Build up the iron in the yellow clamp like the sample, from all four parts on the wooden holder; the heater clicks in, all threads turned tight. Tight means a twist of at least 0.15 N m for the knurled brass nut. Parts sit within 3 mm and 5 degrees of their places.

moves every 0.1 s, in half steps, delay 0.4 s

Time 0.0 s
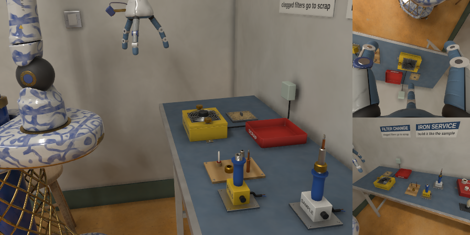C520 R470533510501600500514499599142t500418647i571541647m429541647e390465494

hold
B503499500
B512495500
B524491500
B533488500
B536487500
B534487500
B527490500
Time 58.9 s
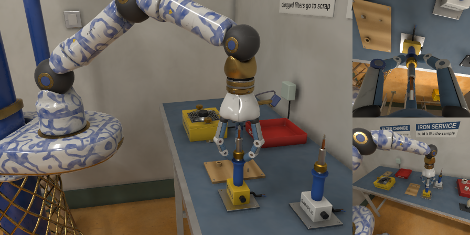C520 R533584416500600500490500400028t500477647i520511647m482511646e473500467

R500498500500378500500
R500498500500376500500
R500500500502378500500
R500500500502378502500
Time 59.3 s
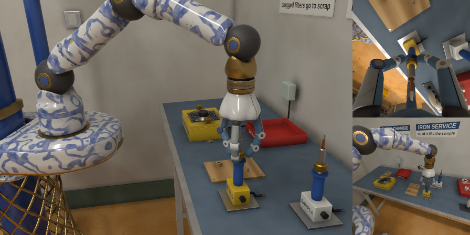C520 R533584416500600500572500431030t500477647i520511647m480511646e470498462

R500500500500376500500
R500500500500378500500
R500498500500376500500e492498483
R500500500502378500500
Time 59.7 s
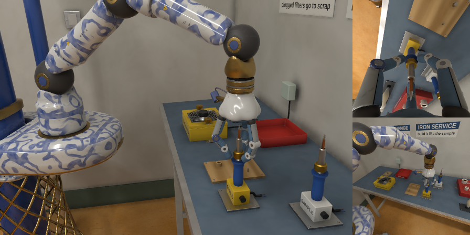C520 R533584416500600500599500512030t500477647i520511647m480511646e467497457

R500500502502376500500
R500500500500376500500t500503500i497499500m502499500
R500498500500376500500t500505500i495498500m504498500
R500498500500386500500t500505500
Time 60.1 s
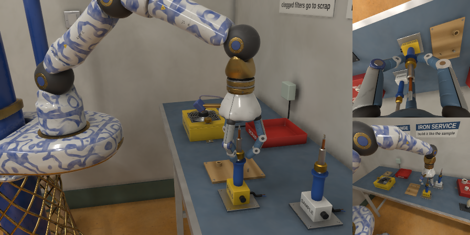C520 R533584416500600500553500585030t500477647i520511647m480511646e465496453

R500500500500426500500t500501500i495497500m504498501
R500500500500472500500i495497500m504498501
Ri500499500m504498500
R500500500t500502499i498498499m502499499
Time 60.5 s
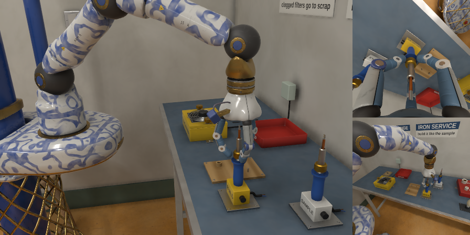C520 R533584416500600500467500594027t500479647i519511647m481511646e463497448

R500500500500510500500t500507497i493496496m506496496
R500500500500550500500t500510496i488493494m511494494
R500500500500594500500
R500500500500618500500i488494494
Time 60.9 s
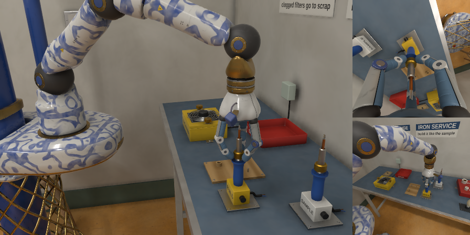C520 R533583416500600500438500578022t500480647i516509648m484509648e462497446

R498500500500624500500t500509496i487493493m512493494
R498500500498622500500t500511496i486493493m513492493
R498500500498622500500t500511495i485493492
R498500500500624500500m514491492
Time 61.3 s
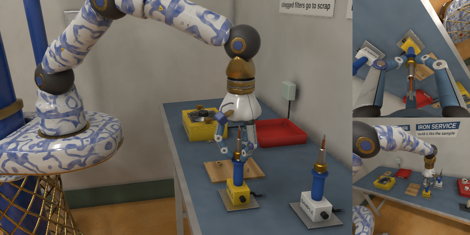C520 R533584416500600500468500595019t500481646i515508647m485509646e463497448

R498500500500624500500i486492493m514492493e516502528
R498500500500624500500
R498500500498622500500
R498500500500624500500
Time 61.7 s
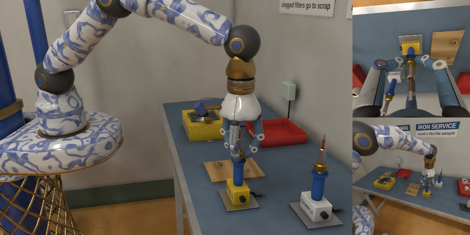C520 R533584416500600500563500578019t500482646i514509646m485509647e466496453

R498500500500624500500m515491492
R498500500500622500500
R498500502500624500500
R498500502500624500500
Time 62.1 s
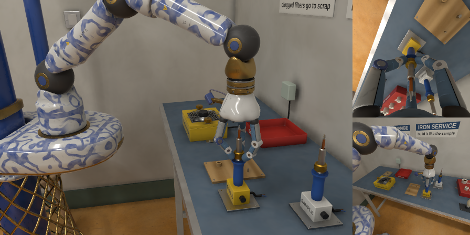C520 R533584416500600500600500500019t500482646i514509647m485509647e469497459

R498500502500624500500
R498500502500622502500
R498500502500622502500e517516526
R498500502498622500500t500510496i484493492m513490492
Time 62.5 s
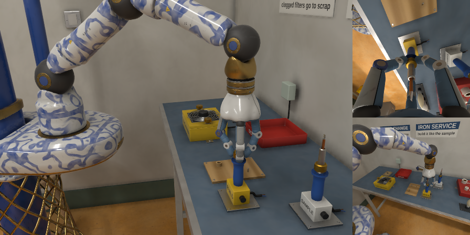C520 R533584416501600500571500429019t500482646i515509647m486509647e470498462

R498500502498622500500
R498500500500622500500
R498500500500624500500
R498500502498624500500
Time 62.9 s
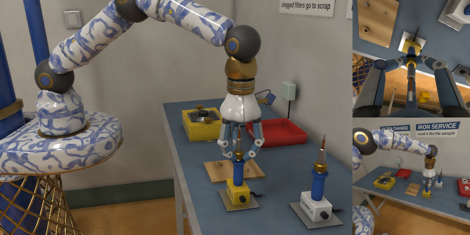C520 R533584416500600500478500402019t500482646i515509647m486509647e474501468

R500500502498614500500
R500500502500574500500
R500500500500530500500
hold
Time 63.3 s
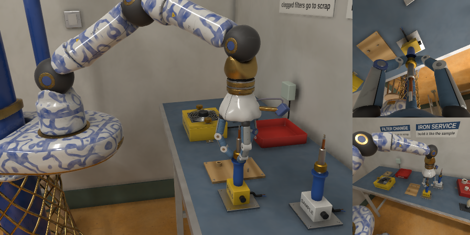C520 R533584416500600500416500446019t500482647i515509647m486508647e476503471

Rt500509496i487494493m511494494
Rt500507496i489495494m510495495
Rt500507497
Ri489495495
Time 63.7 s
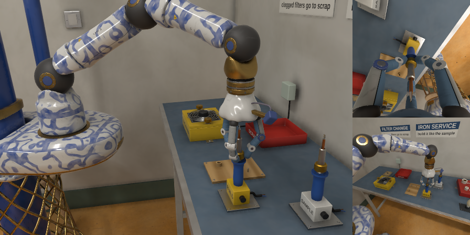C520 R533584416500600500400500498019t500482647i515509647m485508647e478505473

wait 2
R498500500500498500500t500504499i494497498m505497498
R498500500500490500500t500500499i499500500m501500500
R500500502500450500500t500499500i501500500m499501500
R500502500500408500500t500499500i501501500m499501500e493492491
R500500500502384500500t500498500i502501500m498502500
R500500500502378502500t500497500i502501500m498502500
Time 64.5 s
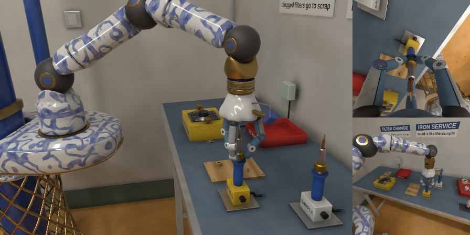C520 R533584416500600500400500497020t500481647i515509647m485509647e478505473

R500498500500378500500i503501499m497502500
R500498500500376500500t500499500
R500500500502376500500m498501500
R500500500502376502500
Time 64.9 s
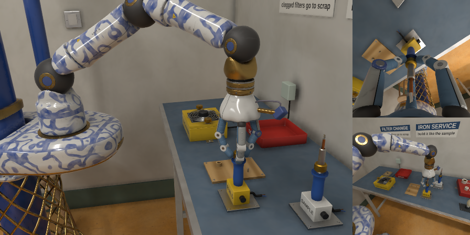C520 R533584416500600500423500436025t500479647i517511647m483510647e476503470

R500500500502376500500i501500500m499500500
R500498500502378500500t500499500e490492483
R500498500500376500500
R500500502500376500500
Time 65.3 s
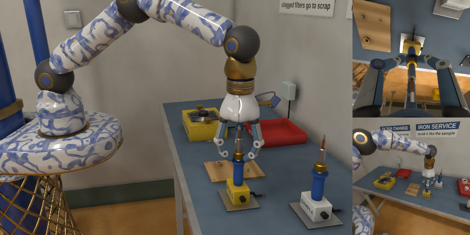C520 R533584416500600500490500401029t500477647i519512646m481511647e473501466

R500500500502376500500
R500500500502376502500
R500500500500376502500
R500500500500376500500
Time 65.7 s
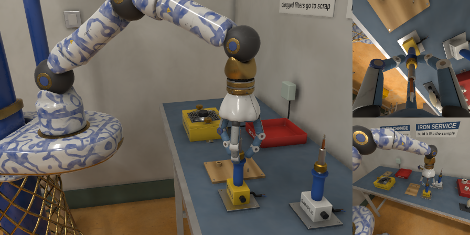C520 R533584416500600500571500430030t500477647i520512646m480512647e471498463

R500498500502378500500
R500500500502378500500
R500500500500378500500
R500500500500376500500
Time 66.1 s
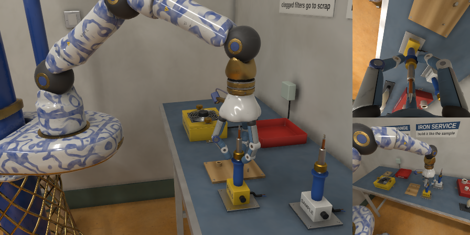C520 R533584416500600500597500524031t500476647i520512647m480512647e467497456

R500498500500376500500
R500498500502376500500t500503500i498498500m503498500e490500483
R500500500502376500500t500505500i496497500m505497500
R500500500500384500500t500505500
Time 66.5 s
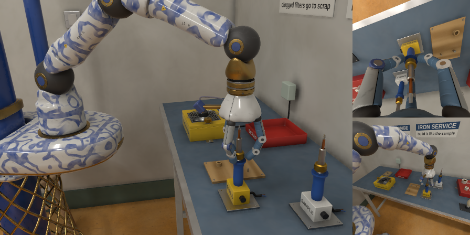C520 R533584416500600500553500585031t500476647i520512647m480512647e465496452

R500500500500428500500t500505500i496498500m505497500
R500500500500470500500t500501500i496498500m505497500
Ri498499500m502500499
Rt500506497i494496497m508496496
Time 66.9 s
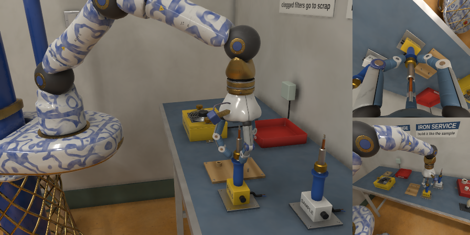C520 R533584416500600500457500590025t500479647i518510647m483510647e462497447

R500500500500510500500t500511495i488493493m513493492
R500500500500550500500t500515493i483490490m518490489
R498500500500596500500
R498498500500618500500i484491491m517490490
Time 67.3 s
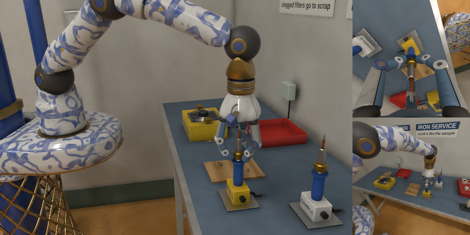C520 R533584416500600500438500578022t500480647i516510647m484508648e462497446

R498498500498622500500m516490491
R498498500498624500500
R498498500500622500500
R498498500500622500500
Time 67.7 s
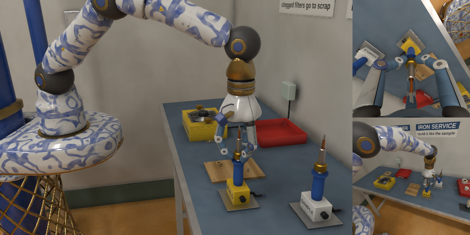C520 R533584416500600500479500598019t500482646i515508646m486508646e464497449

R498498502500624500500
R498498502498626500500
R498498502500624500500
R498498502500622500500
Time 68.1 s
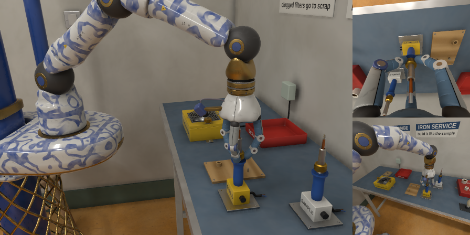C520 R534584416500600500562500578019t500482646i515508646m485508647e466497454

R498498502500622500500
R498498502500624500500e518508528
R498498502500624500500
R498498502498624500500
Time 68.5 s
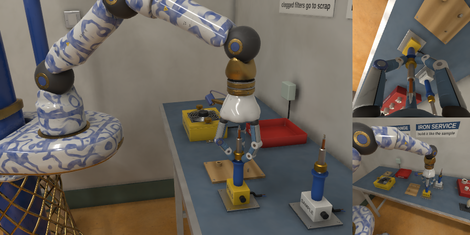C520 R534584416500600500600500500019t500482646i515509646m485508647e468497458

R498498502498624500500
R498498502500624500500
R498498502500624500500
R500498502498622500500
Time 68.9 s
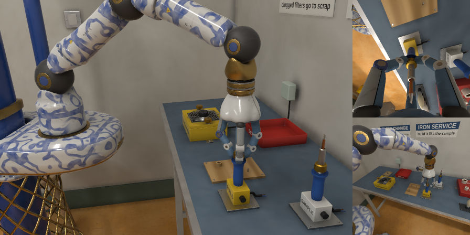C520 R533584416500600500563500422019t500483646i515509646m485509647e472499463

R500498502498624500500t500512494i483492491m515487490
R500498500500622498500i482494490m514486490
R500498500498624498500t500510495i483497492m510486492
R500498500498626500500t500512495i480497491m511484491e517520524
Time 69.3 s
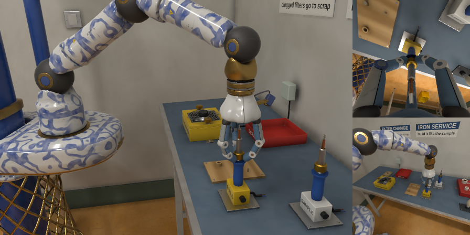C520 R533585416500600500478500402019t500483646i517507646m487510647e474502468

R500500500500618500500t500513494i479500491m510481490
R500498500500576500500t500511495i481502493m507481492
Rt500512494i479502492m508480491
Rt500513494i480504492m509478490
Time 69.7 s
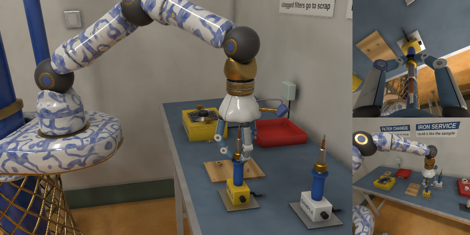C520 R533585416500600500417500445019t500482646i518504646m489512646e476503471

Ri480505492m509477490
Rt500510495i486500494m510485492
Rt500503499i495501499m503494498
R498496502t500499500i501500500m499500500
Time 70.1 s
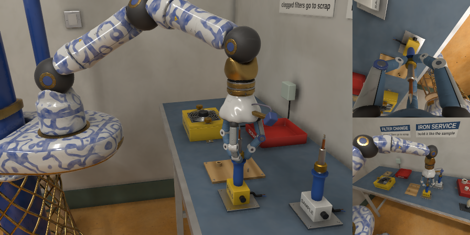C520 R533585416500600500400500498018t500482646i516503645m489513646e478506473

R498490502t500499500i501501500m498500500
R498484502t500498500i501502500m497500500
R500466502t500498500m497501500
R500446500t500495500i503505500m493503500
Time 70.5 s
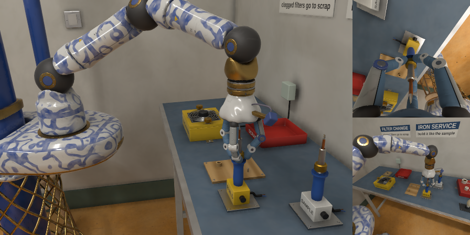C520 R533584416500600500400500498020t500482647i517502645m489514646e478506473

R500424500500492500500t500493499i505508500m491502500
R496408500500482500500t500494500i505508501m491500500
R481406508500468500500i503506501
R464414517500458500500m497499500
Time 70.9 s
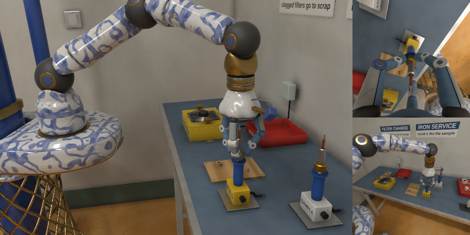C520 R533579416500600500400500498025t500479647i519504646m486514647e477504473

R447442527500456502500i501502500
R435470532500460502500m499499500
R443488529500474502500
R460492521500484502500
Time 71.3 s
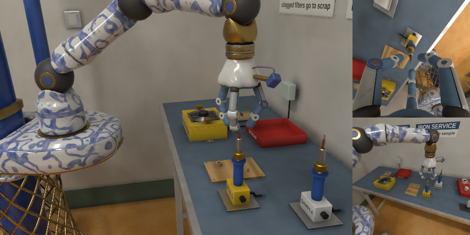C520 R532563417500600500401500485038t500472647i524512646m477515647e473498473

R481496510
R492500503
hold
R500500500
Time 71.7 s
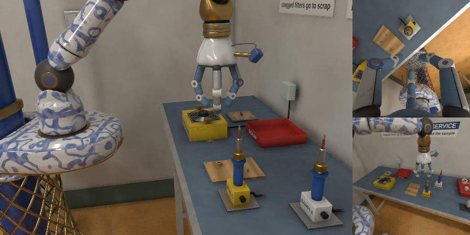C520 R520555423501600500409501459040t500472647i524513646m476514647e462486479

hold
hold
hold
hold
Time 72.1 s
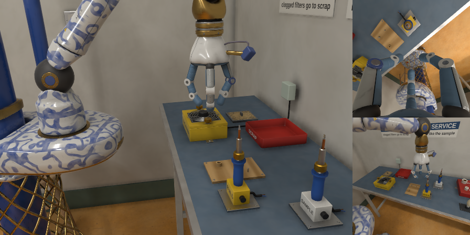C520 R517554424500600500410500456040t500472647i525514646m476514647e460484480

hold
hold
hold
hold
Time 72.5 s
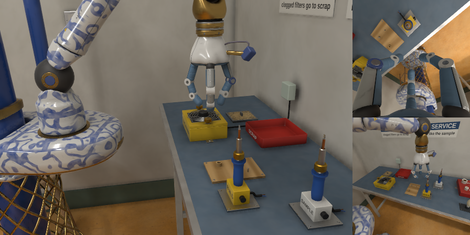C520 R518554424500600500410500456040t500472647i525514646m476514647e460484480

hold
hold
hold
hold
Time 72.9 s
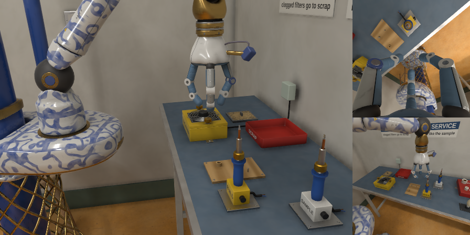C520 R518554424500600500410500456040t500472647i525514646m476514647e460484480

done
